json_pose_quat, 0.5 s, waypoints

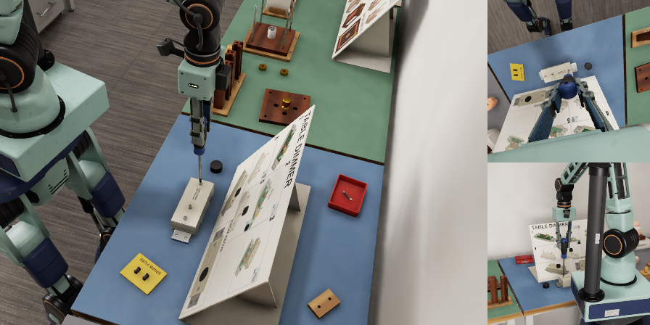R 369 137 1073, 0 -1 -100, -21 98 -1, 31. Base. Camera 710 -442 1750, -25 61 -76, 89 46 7
{"arm": {"position": [0.369, 0.137, 1.073], "rotation": [0.003, 0.105, -0.994, 0.003], "gripper": 0.031}, "base": [0.000, 0.000, 0.000]}

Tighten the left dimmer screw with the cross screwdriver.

{"arm": {"rotation": [0.003, 0.132, -0.991, 0.000], "gripper": 0.000}}
